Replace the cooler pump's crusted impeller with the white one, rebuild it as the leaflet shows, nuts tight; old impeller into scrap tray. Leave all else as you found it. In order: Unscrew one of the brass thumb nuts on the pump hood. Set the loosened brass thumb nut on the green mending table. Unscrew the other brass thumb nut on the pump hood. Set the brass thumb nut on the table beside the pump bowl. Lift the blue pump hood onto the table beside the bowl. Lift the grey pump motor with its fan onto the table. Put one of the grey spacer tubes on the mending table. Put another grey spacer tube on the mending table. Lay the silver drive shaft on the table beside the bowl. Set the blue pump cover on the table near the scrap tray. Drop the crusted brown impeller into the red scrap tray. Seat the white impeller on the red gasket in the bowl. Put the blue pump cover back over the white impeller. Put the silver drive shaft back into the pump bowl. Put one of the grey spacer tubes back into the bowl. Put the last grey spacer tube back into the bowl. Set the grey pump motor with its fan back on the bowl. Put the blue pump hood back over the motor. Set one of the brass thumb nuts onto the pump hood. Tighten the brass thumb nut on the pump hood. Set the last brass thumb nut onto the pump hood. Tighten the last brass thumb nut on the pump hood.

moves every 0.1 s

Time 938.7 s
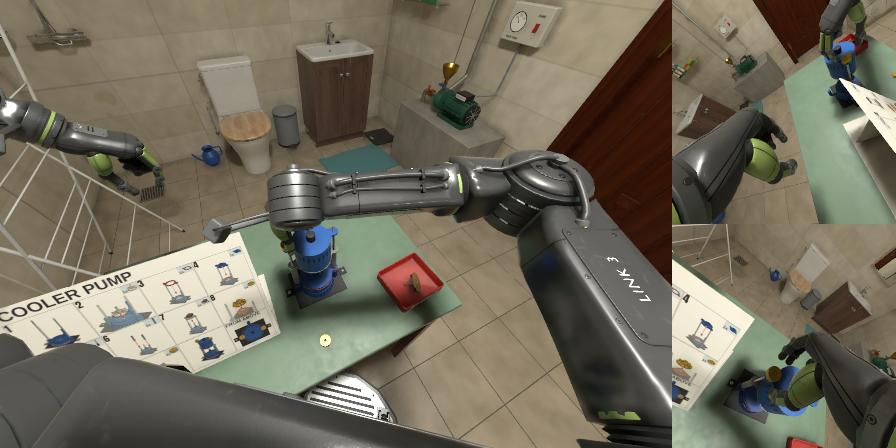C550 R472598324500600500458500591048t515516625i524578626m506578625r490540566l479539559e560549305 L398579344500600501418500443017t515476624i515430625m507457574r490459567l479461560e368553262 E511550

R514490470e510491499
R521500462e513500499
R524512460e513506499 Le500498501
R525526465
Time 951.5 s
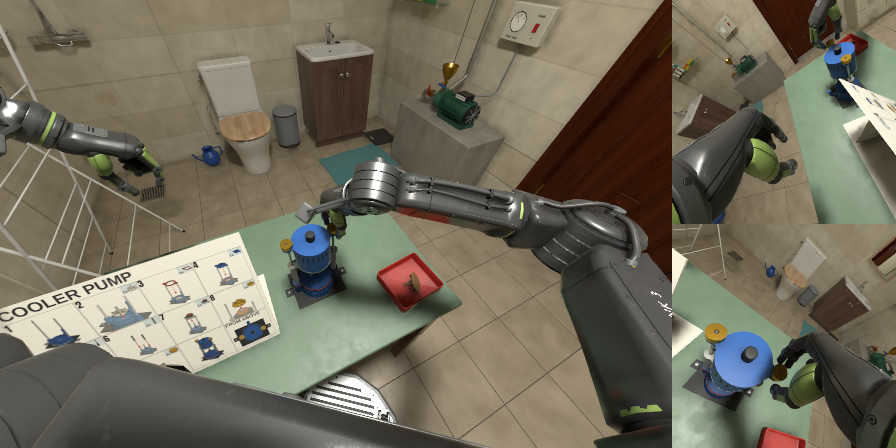C550 R497604337499600500458500591033t515523624i524571625m506571625r490540566l479539560e583564298 L398579344500600501418500443017t515476624i515430625m507457574r490459567l479461560e368553262 E511550

hold
hold
hold
R501499499
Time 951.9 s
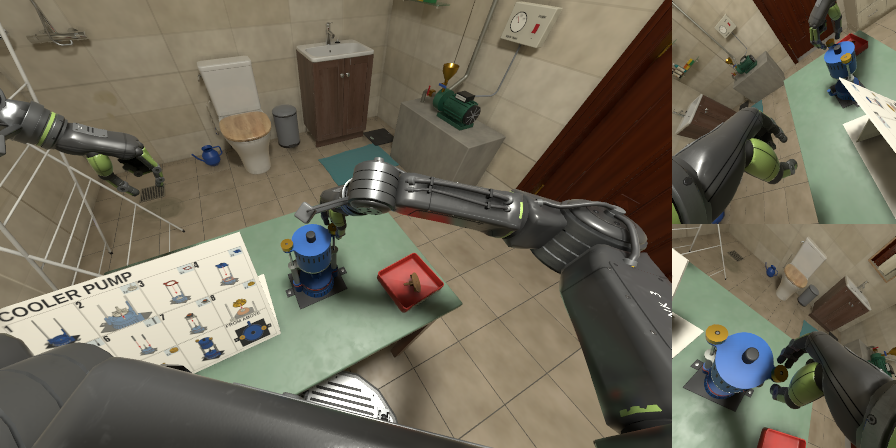C550 R497604337500600500458500591033t515523624i524571625m506571625r490540566l479539560e584564298 L398579344500600501418500443017t515476624i515430625m507457574r490459567l479461560e368553262 E511550

hold
hold
hold
R487499500
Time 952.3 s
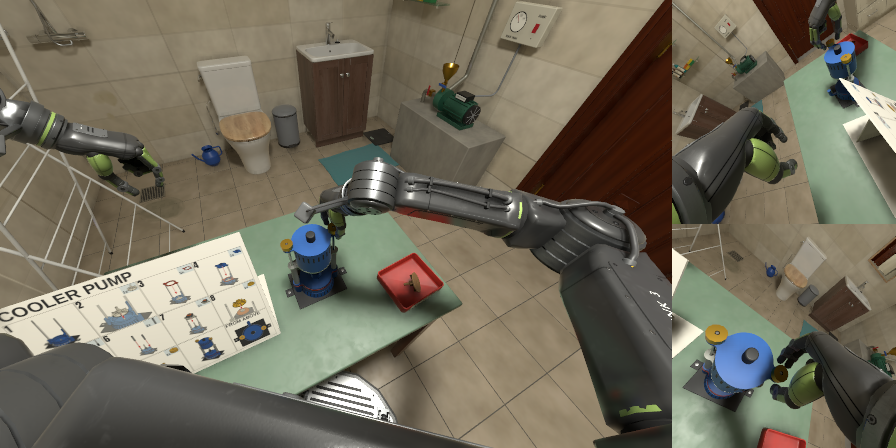C550 R497604337500600500458500591033t515523624i524571625m506571625r490540566l479539560e583564298 L398579344500600501418500443017t515476624i515430625m507457574r490459567l479461560e368553262 E511550

R477499499
R488499486
R509499476e509497497
R532499489
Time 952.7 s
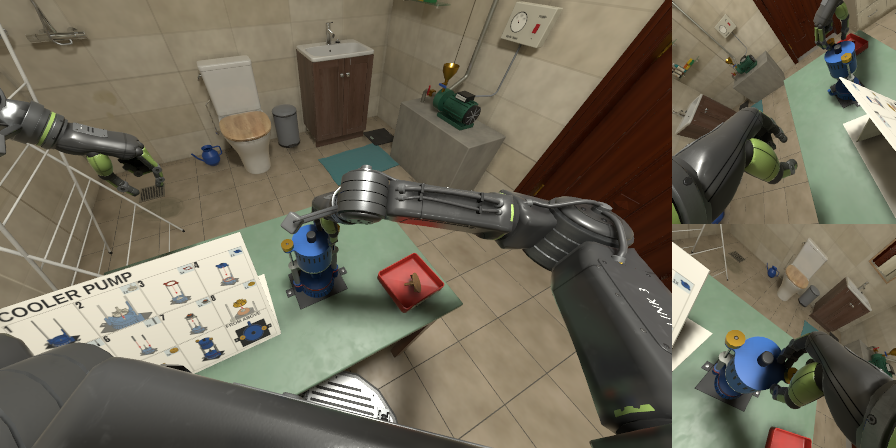C550 R494604332499600500457499590036t515523624i524571625m507575626r490540566l479539560e581564299 L398579344500600500418501443017t515476624i515430625m507457574r490459567l479461560e369553262 E511550

R542498511
R529500526m498490498
R504501528m499492498
R473499510m500498500
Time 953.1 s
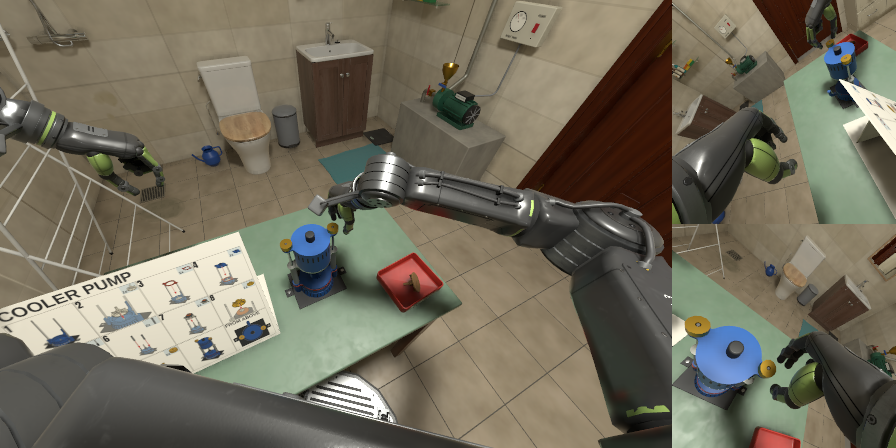C550 R500604342499600500458500591033t515523624i524571625m506570625r490541566l479539560e586563297 L398578344500600501418500443017t515476624i515430625m507457574r490459567l479461560e367553262 E511550

R458498487m500500501
R475498471
R502498469t506506500m500501500
R531500489t501502500e529499489
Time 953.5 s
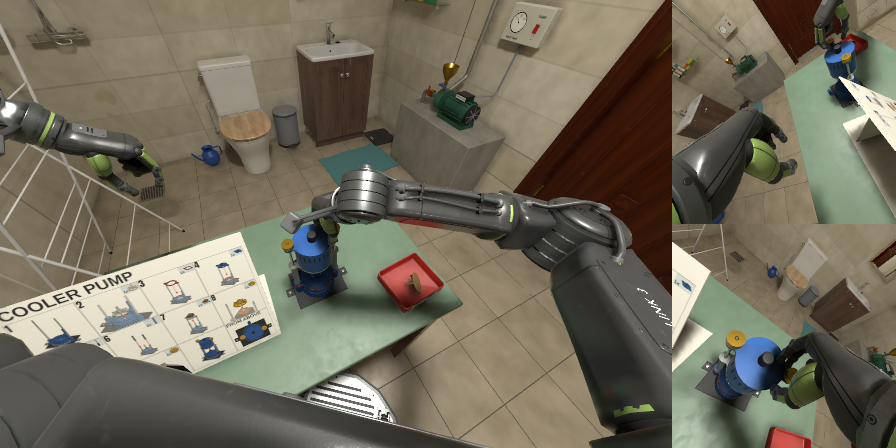C550 R494604332499600500457499590036t515522624i524571625m507575626r490540566l479539560e581564299 L398579344500600501418501443017t515476624i515430625m507457574r490459567l479461560e369553262 E511550

R543500511e534496486
R530501527m498491498
R504501529m499491498
R473498509m500498500
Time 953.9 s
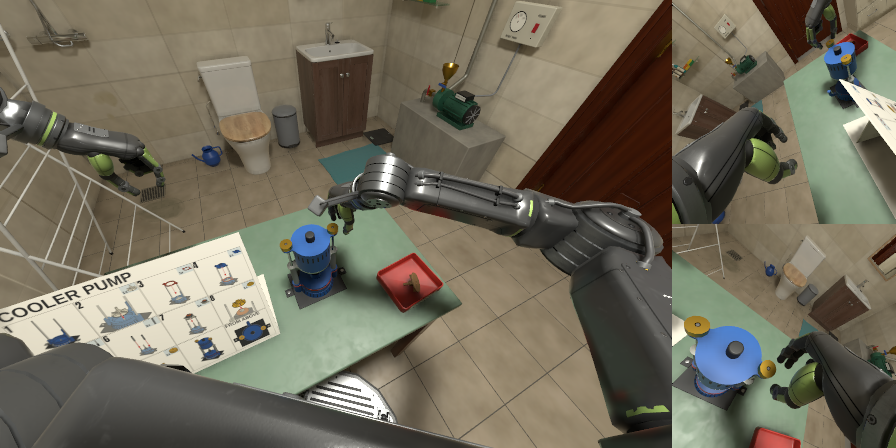C550 R500605342499600500458500591033t515523624i524571625m506570625r490541566l479539560e586563297 L398579344500600501418500443017t515476624i515430625m507457574r490459567l479461560e367553262 E511550

R459498486
R475498472m500501500
R501498470t506506500
R531500489
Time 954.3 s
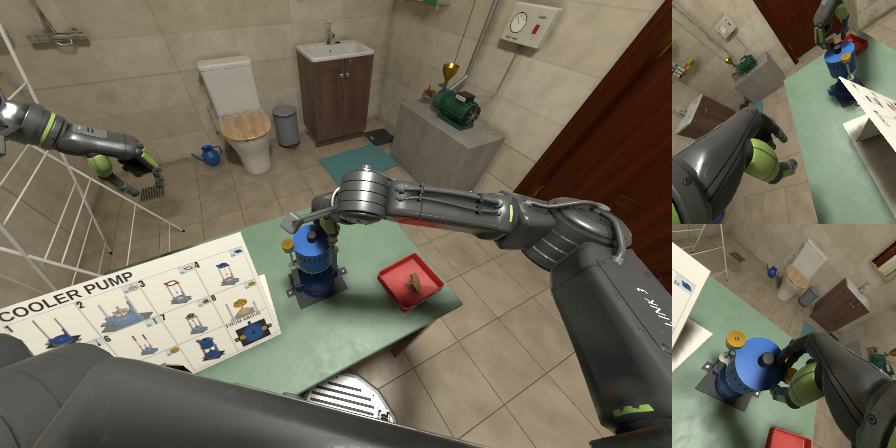C550 R494604332499600500457499590035t515522624i524571625m506574626r490540566l479539560e581564299 L398579344500600501418501443017t515476624i515430625m507457574r490459567l479461560e369554262 E511550

R544500511t501500500e534497486
R531501527e516494494
R505501529t499500500m499490498
R473499509m500498500
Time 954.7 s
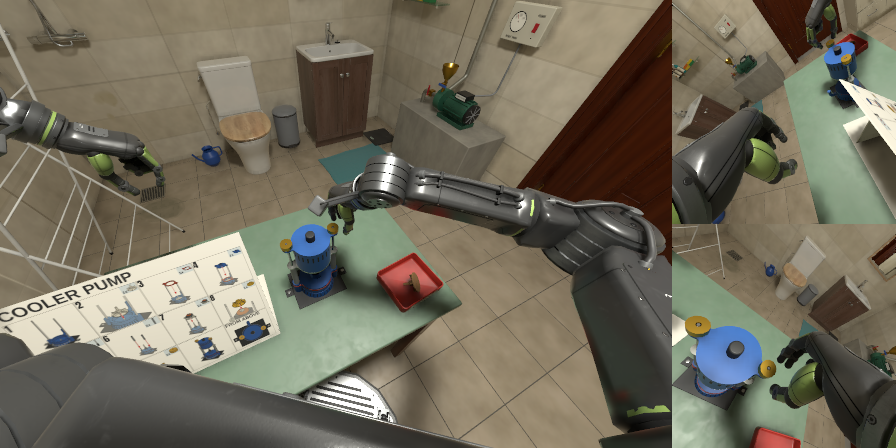C550 R500604342499600500458500591033t515522624i524571625m506570625r490541566l479539560e586563297 L398578344500600501418500443017t515476624i515430625m507457574r490459567l479461560e367553262 E511550

R459498487
R475498472
R501498469t506506499m500501500
R531500489t502502500
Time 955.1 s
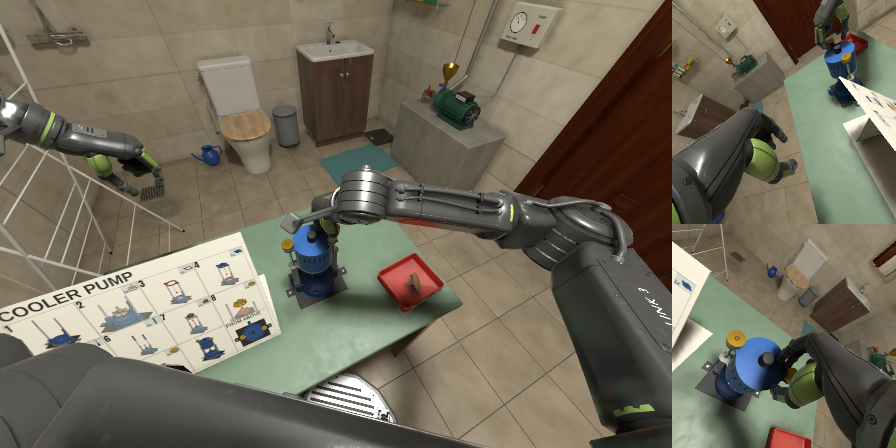C550 R494604332499600500457499590035t515523624i524571625m507574626r490540566l479539560e581564300 L398579344500600501418501443017t515476624i515430625m507457574r490459567l479461560e369553262 E511550

R542500509
R523501516t500499500m498492498e511496496
R496501511m499488498
R485499503i497491499m500497500
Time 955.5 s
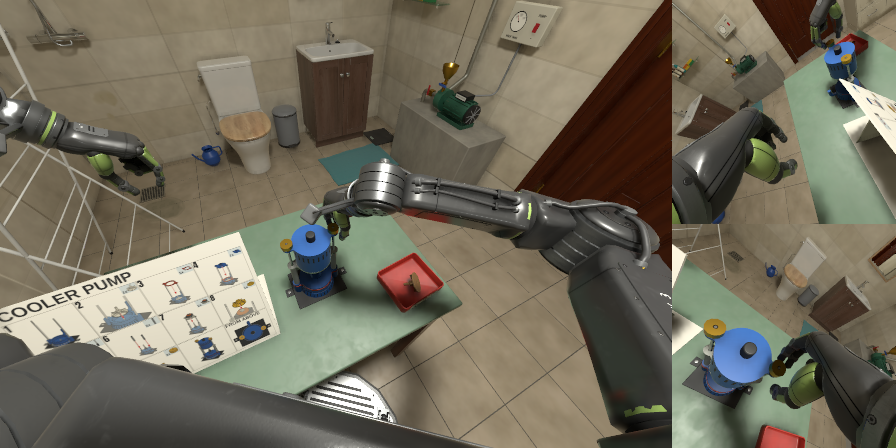C550 R498604337499600500457500590034t515522624i524572625m506570625r490541566l479539560e585563297 L398579344500600501418500443017t515476624i515430625m507457574r490459567l479461560e368553262 E511550

Ri499495499
Ri500499500m500501500
Ri501501500m500501500
R501498500t500495500i500506500m500506500
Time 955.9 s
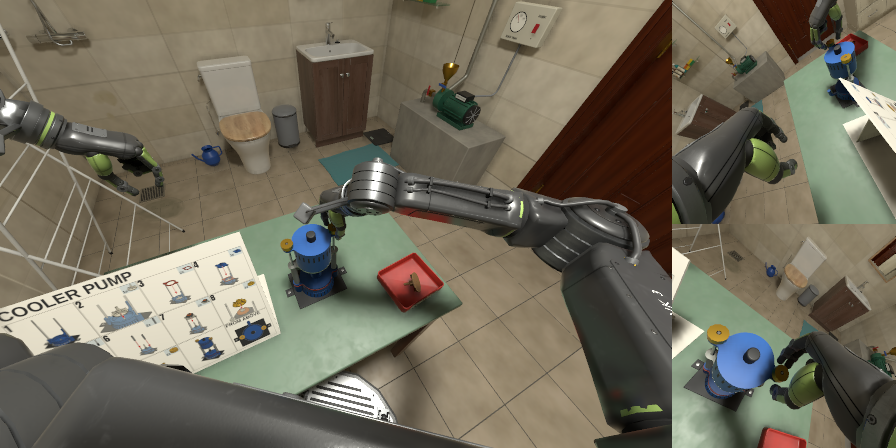C550 R497604337500600500458500591034t515522624i524571625m506571625r490541566l479539560e584563299 L398579344500600501418501443017t515476624i515430625m507457574r490459567l479461560e368553262 E511550

R502491500i500506500
R502484499
R505483498
R510485499
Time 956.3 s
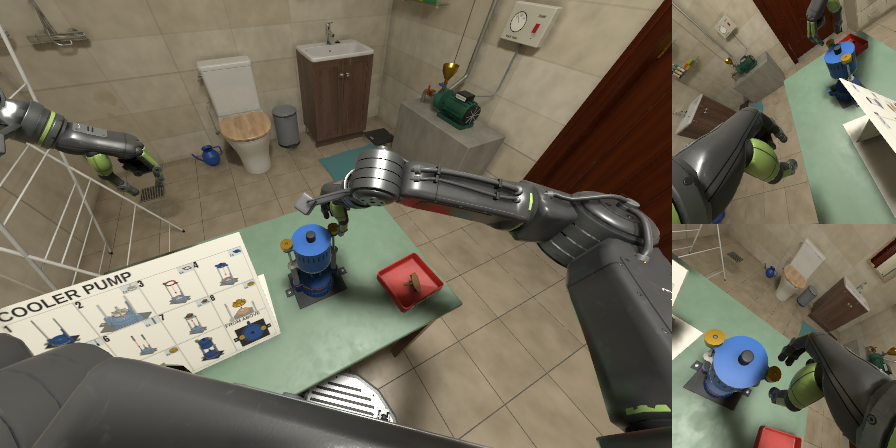C550 R498599337500600500458500591044t515517624i524576625m506576625r490541566l479539560e584561299 L398579344500600501418500443017t515476624i515430625m507457574r490459567l479461560e368553262 E511550

R522484499
R534481500
R543479500
R548478500e535488479
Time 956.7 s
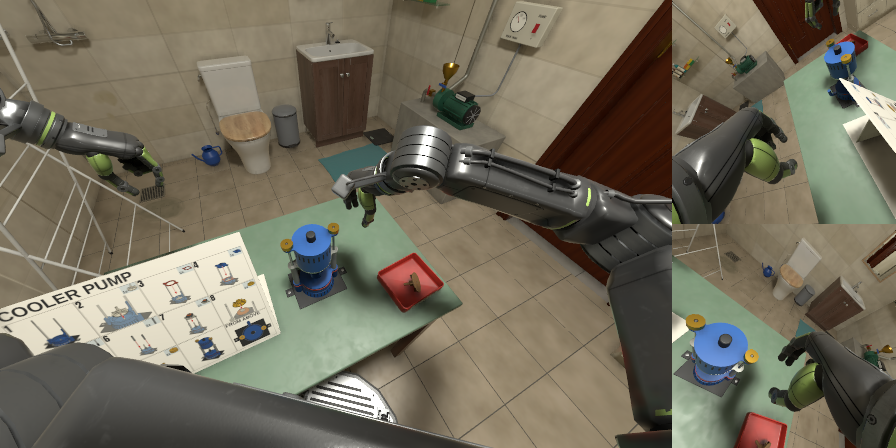C550 R513591337499600500458500591044t515517624i524576625m506576625r490541566l479539560e595558293 L398579344500600501418500443017t515476624i515430625m507457574r490459567l479461560e368553262 E511550

R548480499e534488477
R545483498e531490476
R536489497e523495480
R524492497e515498486
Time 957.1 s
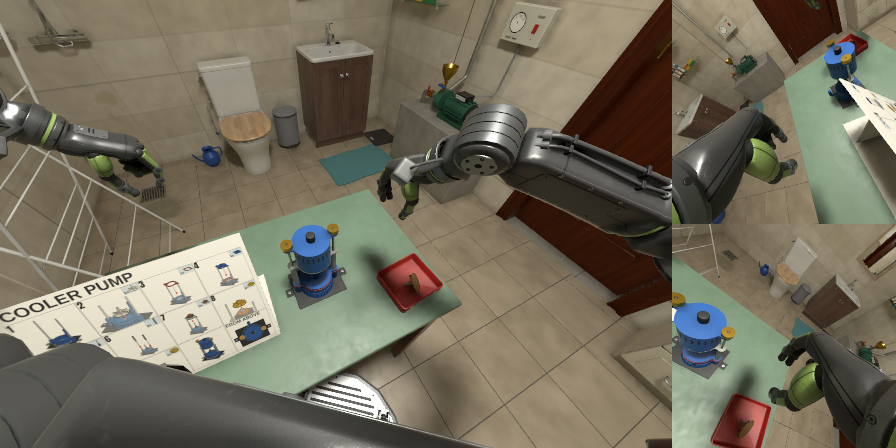C550 R530585337499600500458499591044t515517624i524576625m506576625r490540566l479539560e608554284 L398579344500600501418500443017t515476624i515430625m507457574r490459567l479461560e368554262 E511550

R512498498
R504499499
R501498499
hold
hold
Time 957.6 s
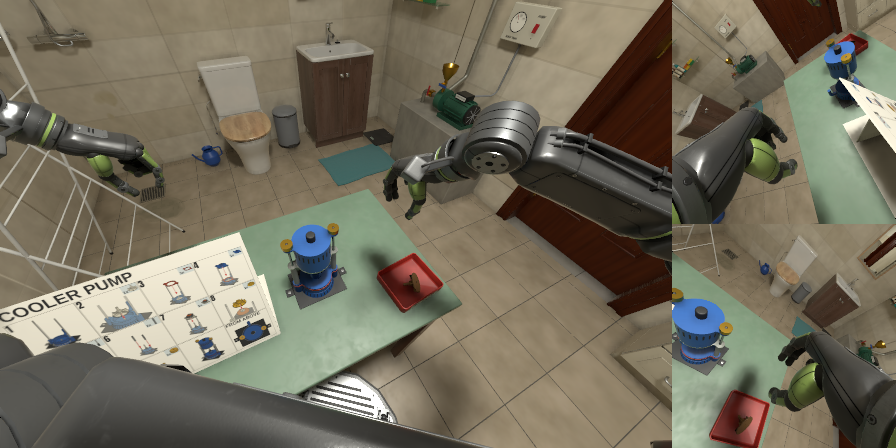C550 R532585337500600500458500591044t515517624i524576625m506576625r490541566l479539560e610554281 L398579344500600501418500443017t515476624i515430625m507457574r490459567l479461560e368553262 E511550

hold
hold
R502500499
hold
R501499499
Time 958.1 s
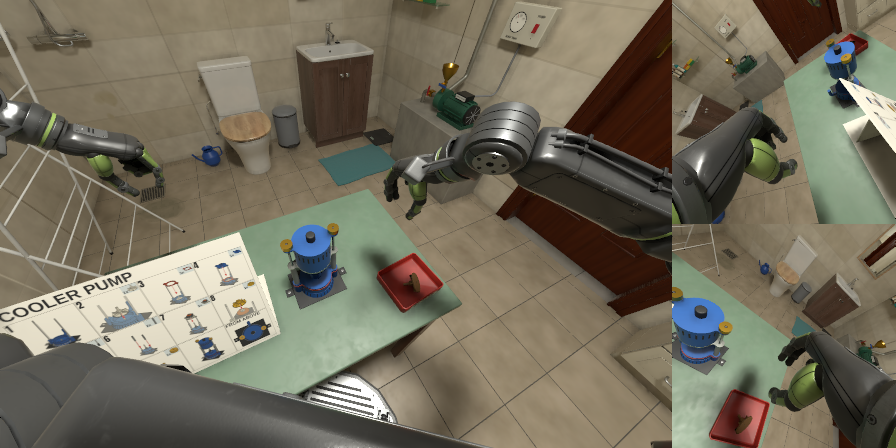C550 R532585337500600500458500591044t515517624i524576625m506576625r490541566l479539560e610554281 L398579344500600501418500443017t515476624i515430625m507457574r490459567l479461560e368553262 E511550

hold
hold
hold
hold
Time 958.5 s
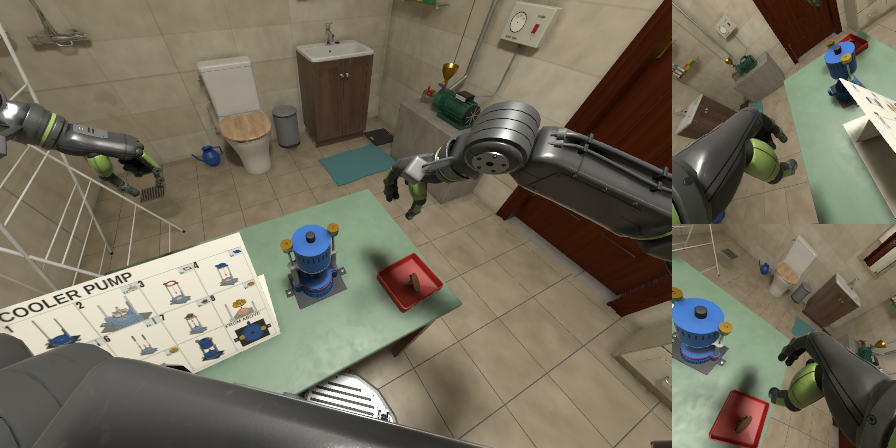C550 R532585337500600500458500591044t515517624i524576625m506576625r490541566l479539560e610554281 L398579344500600501418500443017t515476624i515430625m507457574r490459567l479461560e368553262 E511550

hold
hold
hold
hold
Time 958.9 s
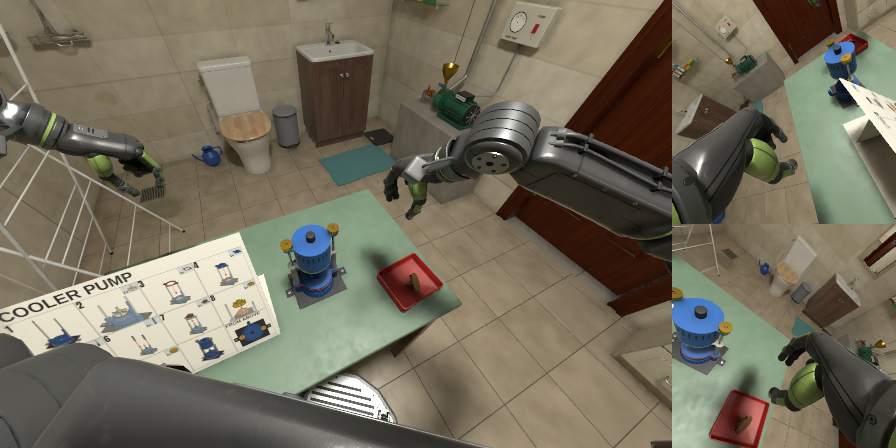C550 R532585337500600500458500591044t515517624i524576625m506576625r490541566l479539560e610554281 L398579344500600501418500443017t515476624i515430625m507457574r490459567l479461560e368553262 E511550

done
